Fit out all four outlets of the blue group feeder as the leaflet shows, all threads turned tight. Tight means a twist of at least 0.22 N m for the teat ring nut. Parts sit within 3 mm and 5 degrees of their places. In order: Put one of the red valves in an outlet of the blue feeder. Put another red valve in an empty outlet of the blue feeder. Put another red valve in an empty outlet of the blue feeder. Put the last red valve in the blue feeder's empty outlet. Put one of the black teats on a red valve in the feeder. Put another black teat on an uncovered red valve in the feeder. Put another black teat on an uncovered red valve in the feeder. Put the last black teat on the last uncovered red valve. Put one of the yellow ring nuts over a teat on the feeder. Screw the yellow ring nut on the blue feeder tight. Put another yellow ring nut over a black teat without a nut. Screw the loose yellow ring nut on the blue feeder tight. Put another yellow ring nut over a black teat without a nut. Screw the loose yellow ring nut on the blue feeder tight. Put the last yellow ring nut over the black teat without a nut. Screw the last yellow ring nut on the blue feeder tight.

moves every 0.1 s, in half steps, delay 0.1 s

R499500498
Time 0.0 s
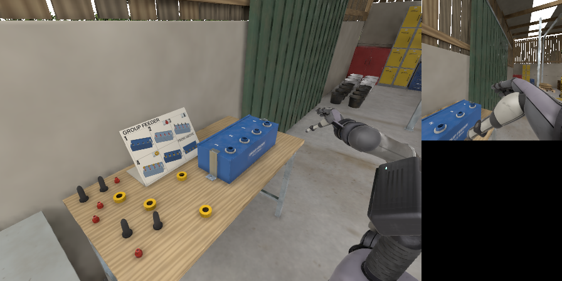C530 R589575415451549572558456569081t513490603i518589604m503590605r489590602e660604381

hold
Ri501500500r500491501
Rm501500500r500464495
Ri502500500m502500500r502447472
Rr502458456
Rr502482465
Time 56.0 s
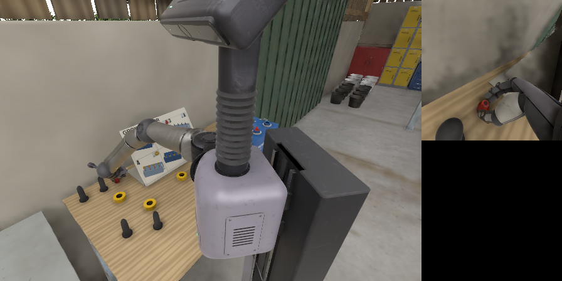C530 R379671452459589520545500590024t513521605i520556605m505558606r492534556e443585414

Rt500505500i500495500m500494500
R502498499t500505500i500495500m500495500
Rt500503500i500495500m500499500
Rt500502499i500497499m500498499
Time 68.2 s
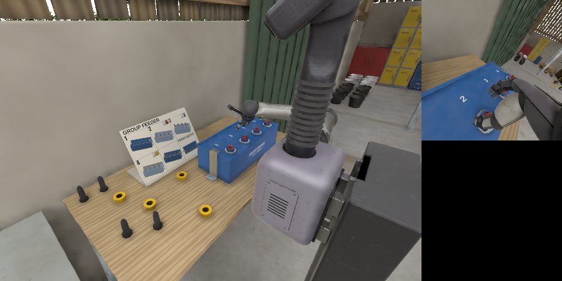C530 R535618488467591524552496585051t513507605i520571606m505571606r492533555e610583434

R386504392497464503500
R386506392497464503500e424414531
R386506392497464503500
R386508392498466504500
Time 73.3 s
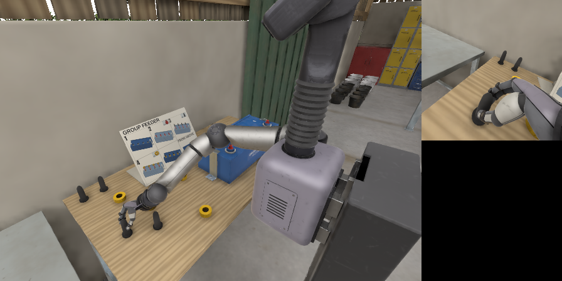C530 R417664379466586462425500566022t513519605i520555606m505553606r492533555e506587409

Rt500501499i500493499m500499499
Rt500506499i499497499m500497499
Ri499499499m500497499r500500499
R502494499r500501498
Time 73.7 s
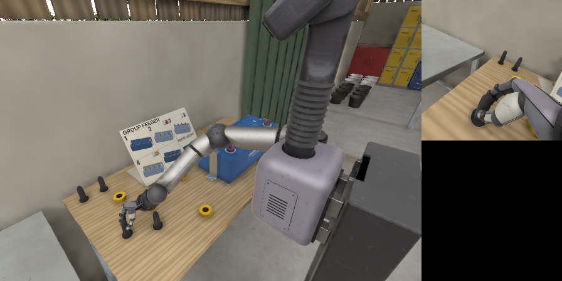C530 R417664379466586462425500566019t512519605i521550606m505551606r492533555e506587409

R503466500500504500500
R505432503500508500500
R519398516500520500500
R539378530500530500500
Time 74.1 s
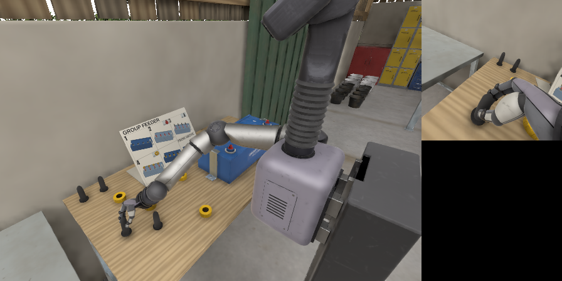C530 R417660379466586463427500568018t513520605i520551606m506551606r492534553e506583410

R560376548500540500500e540408553
R578386563500544500500
R592402574500548500500
R602416581500550500500
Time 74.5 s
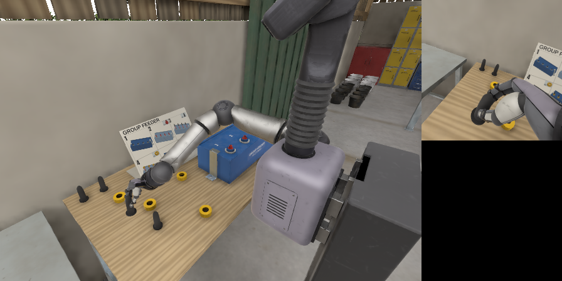C530 R425639387458586471443500582018t513521605i520551606m506551606r492534553e512567419

R607430587500550500500
R611438589500550500500
R614448592499550498500
R616456592500548497500e589466545
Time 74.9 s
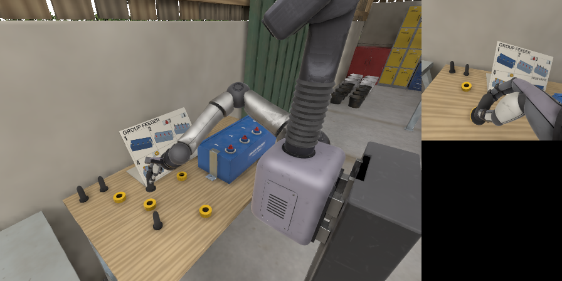C530 R444625402451586485470500595018t513521605i520551606m506550606r492534553e525555428

R616462592500548497500e592476542
R618468594502550499500
R618472594500550500500
R619476593500550500500
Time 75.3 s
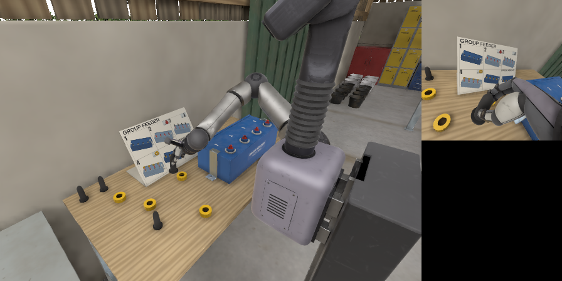C530 R464618420449586499499500600018t513521605i520551606m506550606r492534553e542549436

R621480591500550497500
R622484593500552497500
R621488591500552497500e608520521
R621492591500552500500
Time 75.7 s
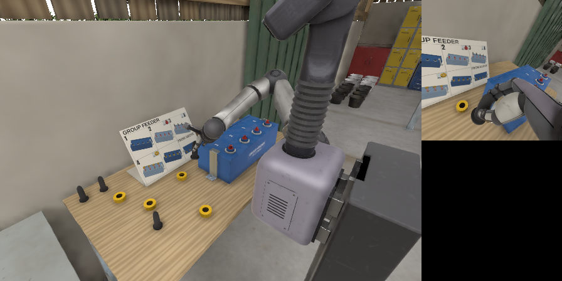C530 R486614437451586515530500596018t513521605i520551606m506550606r492534553e560548440

R617496587500552500500
R613500582499550498500
R599504573500548497500
R587508565500546497500
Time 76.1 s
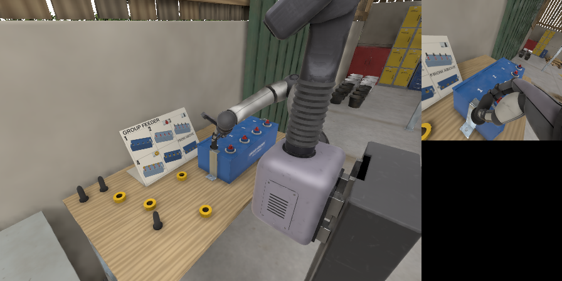C530 R507613453458586528557501582018t513521605i520551606m506550606r492534553e579554442

R573510554502542499500
R559512541502538499500
R539512527502532499500
R523512514500524500500
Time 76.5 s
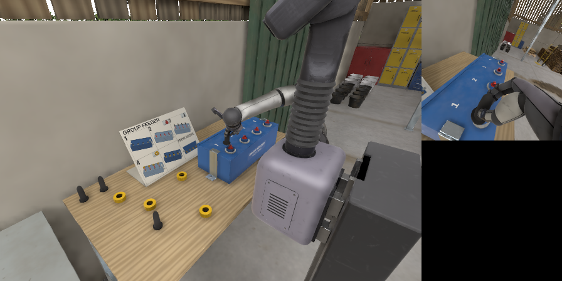C530 R521615464467586538577501564018t513521605i520551606m506550606r492534553e588559442

R508508506500514500500
hold
hold
hold
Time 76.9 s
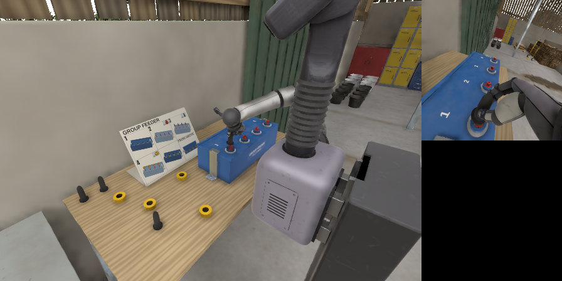C530 R524616466472586542583501555018t513521605i520551606m506550606r492534553e588559442

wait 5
R497498497
hold
hold
hold
R500504494497500497500
R502510493495500497500
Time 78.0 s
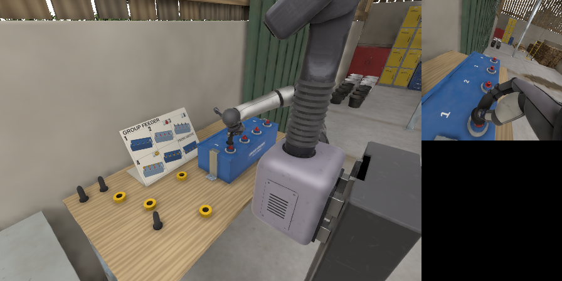C530 R524616466472586542583501555018t513521605i520551606m506550606r492534553e587559442

R502516493495500497500
R502520496
R500520497
R500520497
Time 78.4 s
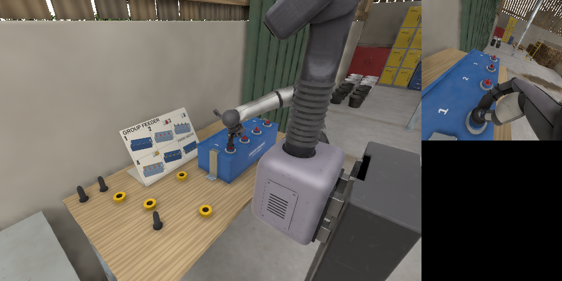C530 R525619465473588539583501555018t513521605i520551606m506550606r492534553e587559443

R499518498
R499514498
R499508498
hold
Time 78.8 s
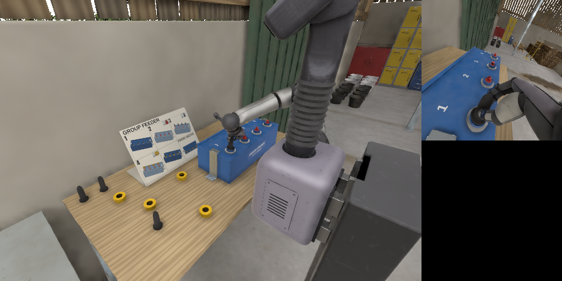C530 R525623465473588539583501555018t513521605i520551606m506550606r492534553e586560443

hold
Rt500502500i500499500m500499500
R499500498t499500500i500501500m500500501
R499498498t500499500i500502500m500502500
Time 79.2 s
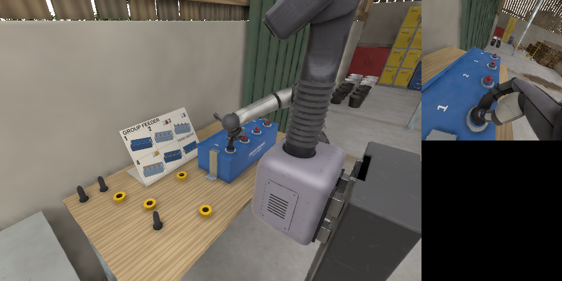C530 R525623465473588539583501555018t513521605i520551606m506550606r492534553e586560443

R499494498t500497500i500503500m500503500
R499476498t500496500i500504500m500504500
R500456500t500493500i500509500m500511500r500500501
R498438510500502500500t500487499i500516499m500517499
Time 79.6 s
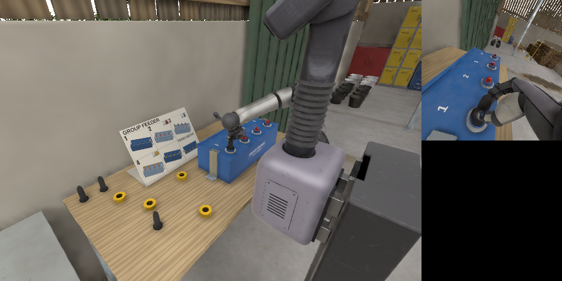C530 R524622466473588539583501555024t513518605i520554606m506553606r492534553e586560443

R494436524t500490500i500514500m500515499r500499502e510492494
R491454539502502499500t500495499
R491478545503502500500
R492494533
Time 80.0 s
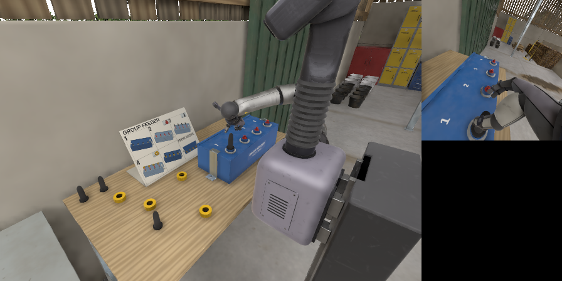C530 R524611470474588539584500554051t513507605i520570606m506571606r492534555e588558442

hold
hold
R499498498500500500500
hold
hold
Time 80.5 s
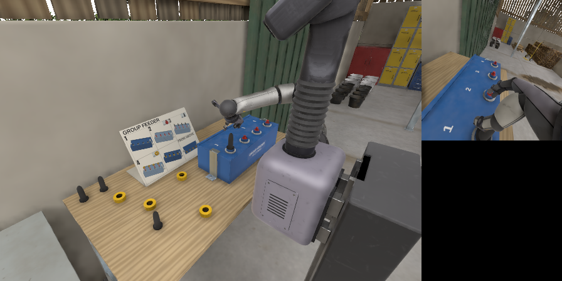C530 R523611474474588540584500554051t513507604i520571606m506571605r492533555e587558442

hold
B502501506
B504502515
B507503526
B510504536
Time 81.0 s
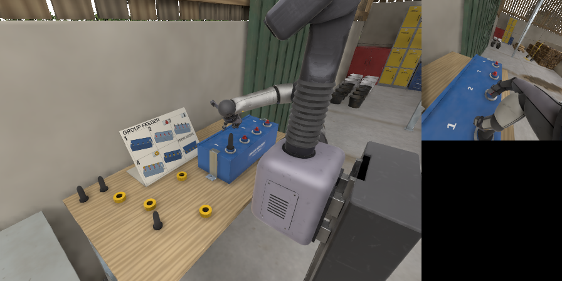C530 R520611473473588540583501556051t513507604i520571606m506571605r492533555e584558443

B513506546
B515507554
B517508561
B518509567
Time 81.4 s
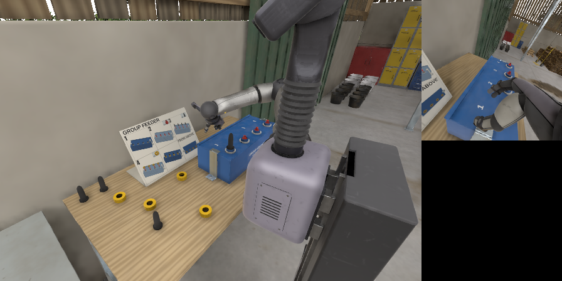C530 R496611469468588536575501566051t513507604i520571606m506571605r492533555e564558447

B519510572
B520510576
B521510578
B521511578
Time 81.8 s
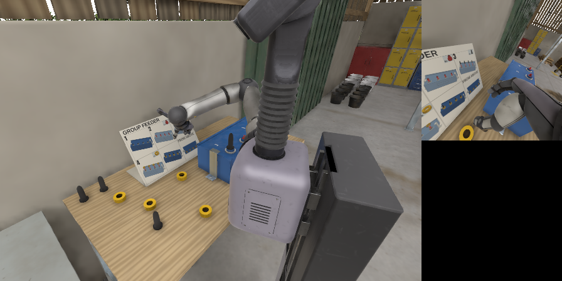C530 R464611457462588529561500579051t513507604i520571606m506571605r492533555e530558448

B521511576
B520510573
B519509569
B517508564
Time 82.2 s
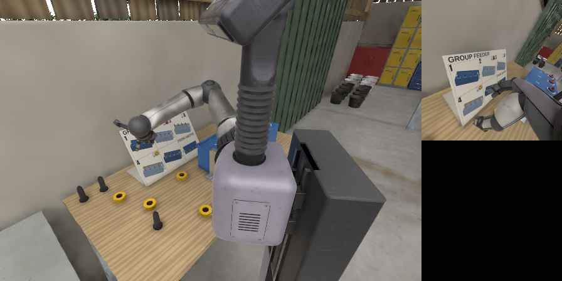C530 R423611431456588518538500593051t513507604i520571606m506571605r492533555e494558441

B515507557
B513507549
B511506539
B508504530
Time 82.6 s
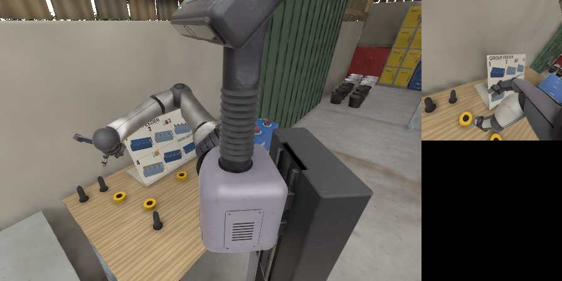C530 R401611408453588510521500598051t513507604i520571606m506571605r492533555e469558431

B505502519
B502501509
hold
hold
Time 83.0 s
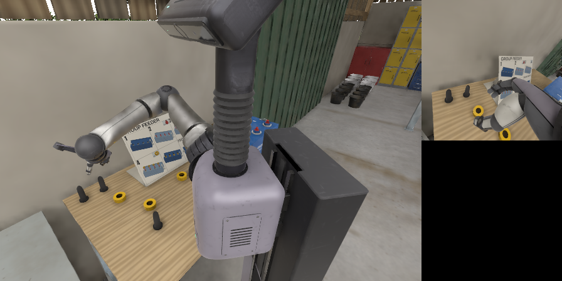C530 R394611398453588507515500599051t513507604i520571606m506571605r492533555e461558426

hold
hold
R472504513
R442512531501502502500
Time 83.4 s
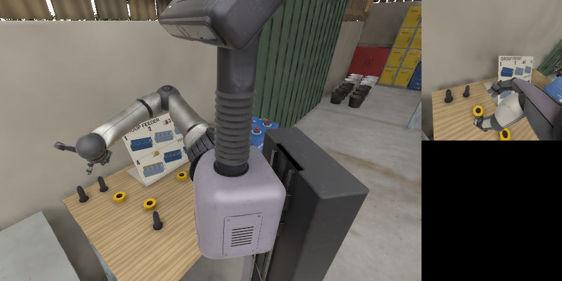C530 R395611398452588507515500599051t513507604i520571606m506571605r492533555e461558426

R410526551501504502500
R390540563501504504500
R383558566501504504500
R384572565501504504500
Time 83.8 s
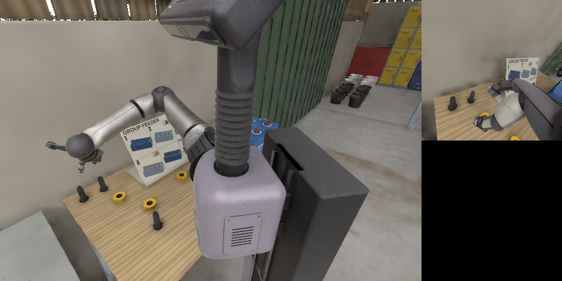C530 R381615406452587508516500599051t513507604i520571606m506571605r492533555e456558422

R398586556
R414598547501502504500
R438602535
R457598527501502502500
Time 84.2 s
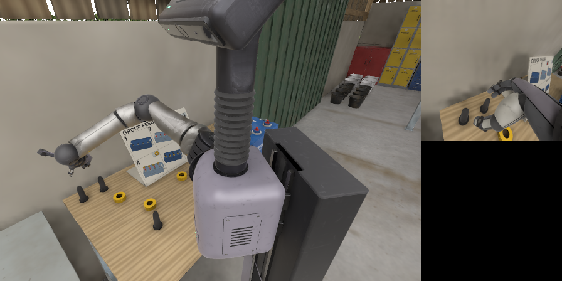C530 R362630417451587509519500598051t513507604i520571606m506571605r492533555e444564413

R475588517501502502500
R487576509
R494562502
R498546501
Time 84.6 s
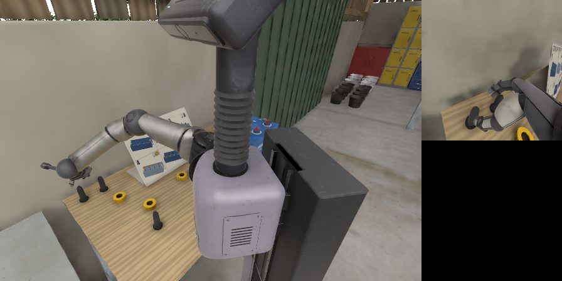C530 R356645421451586510520500598051t513507604i520571606m506571605r492533555e437573406

R502526499
R502510499
hold
hold
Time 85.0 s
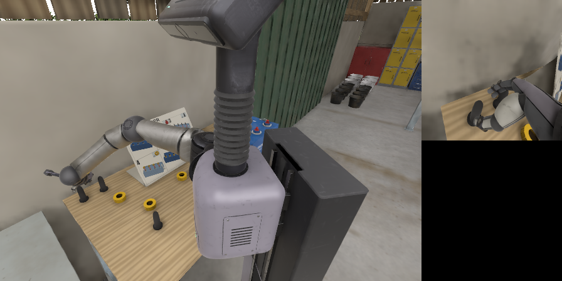C530 R355653421450586510520500598051t513507604i520571606m506571605r492533555e436577404

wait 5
R503496500
hold
hold
hold
R497510503t500506501i500497500m500496500
R494526508m500495500
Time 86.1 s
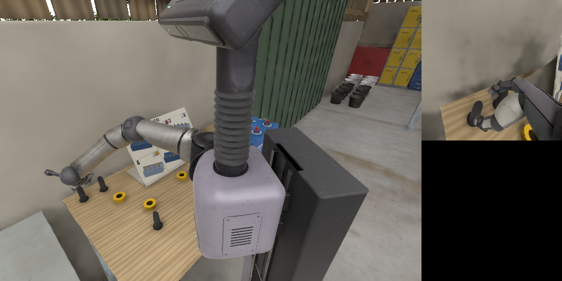C530 R355653421450586510520500598051t513507604i520571606m506571605r492533555e436577404

R491536511t500506500i500496499m500495499
R489538509t500504500i500495500m500495500
R490534506t500504500i500495500m500495500
R491530502t500504500i500495500m500495500
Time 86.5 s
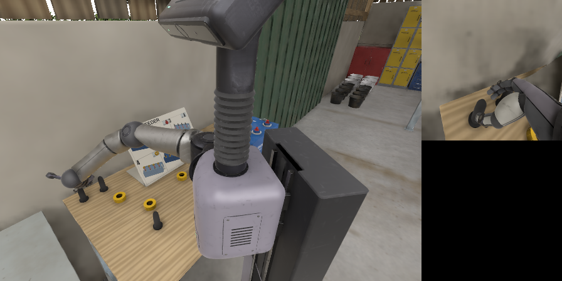C530 R353659423450586510520500598039t513514605i520566605m506565605r492533555e435582401

R494524500t500504500i500494500m500495500
R497518500t500505500i500494500m500495500
R500512500t500505500i500494500m500495500
R502504499t499505500i500494500m500495500
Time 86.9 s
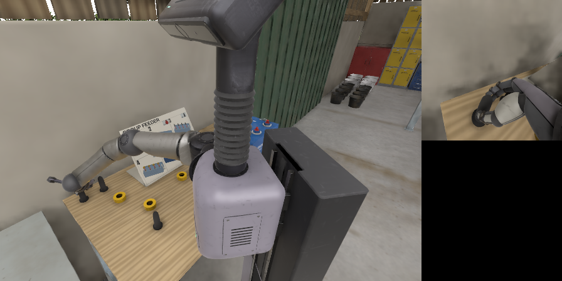C530 R352663423450586510520500598030t513518605i520560606m506560605r492533555e433587398

Rt499505500i500494500m500495500
Rt500501500i500494500m500495500
Rt501504499i499498499m499499499
Rr500500499
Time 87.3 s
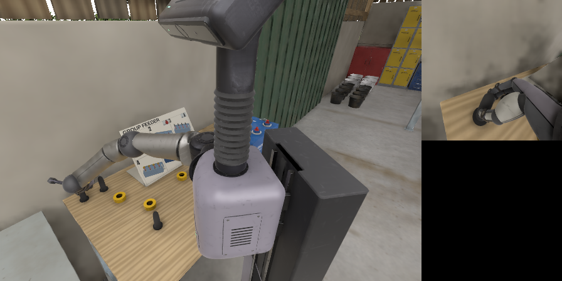C530 R352665424450586510520500598020t512521605i520553606m506554606r492533555e433588398

Rr500501498
R502492499
R502468499t500503499
R504436499500502500500
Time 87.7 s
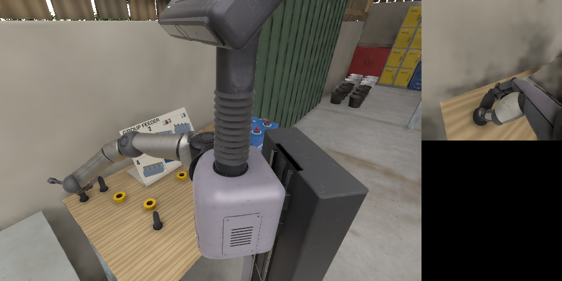C530 R352664423450586510520500598020t513522605i520554605m505555605r492534554e433588398

R510400499
R514374498500504500500
R524362498500506500500e536420554
R534360497500506500500e545424556
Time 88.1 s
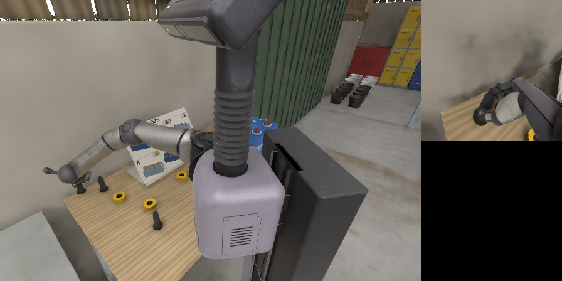C530 R353650424450586511521500598019t512522604i520554605m505555605r492534553e436577404

R551364495500508500500
R567370495500510500500
R583390495500512500500
R593412494500514500500
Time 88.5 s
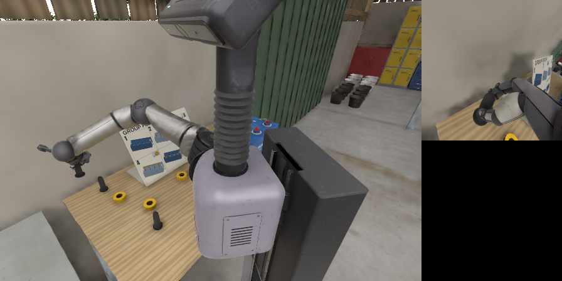C530 R360625423451586513525500597019t512522604i520554605m505555605r492534553e445564414

R590440494500514500500
R576466493500512500500
R549486495
hold
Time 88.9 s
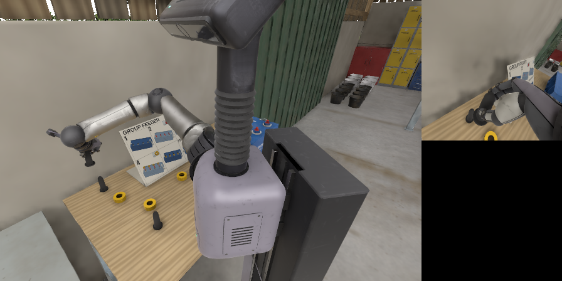C530 R374613423451586516532500595019t512522604i520554605m505555605r492534553e456559423

hold
hold
R502498499
hold
B498500495
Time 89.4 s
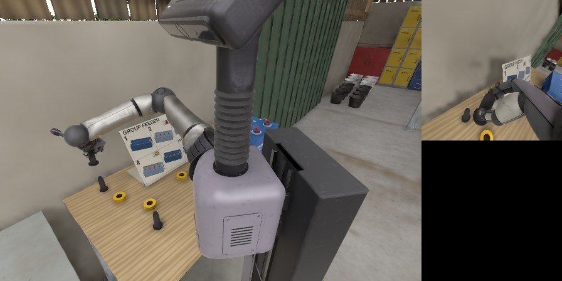C530 R378613422452586517534500594019t512522604i520554605m505555605r492534553e457559424

B494499485
B490498474
B487498464
B483497455
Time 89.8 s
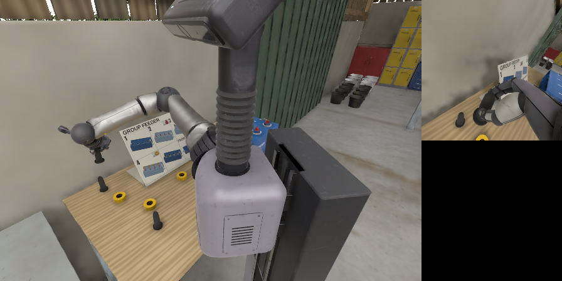C530 R384613429453586519538500592019t512522604i520554605m505555605r492534553e464559427

B480497446
B477497439
B475497433
B473497428
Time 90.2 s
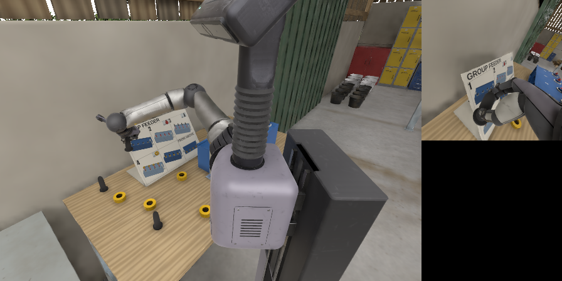C530 R410613452456586527552500585019t512522604i520554605m505555605r492534553e488559437

B471497424
B471496422
B471496422
B471497423
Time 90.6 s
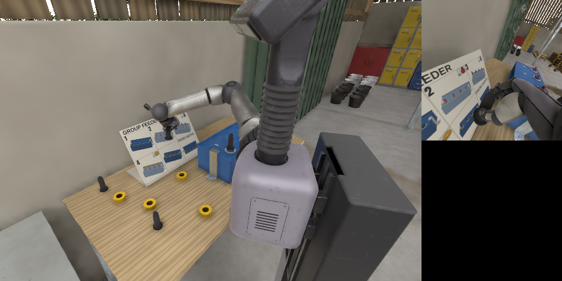C530 R453613476464586536571500571019t512522604i520554605m505555605r492534553e525559444

B472497425
B473497429
B475497434
B478497441
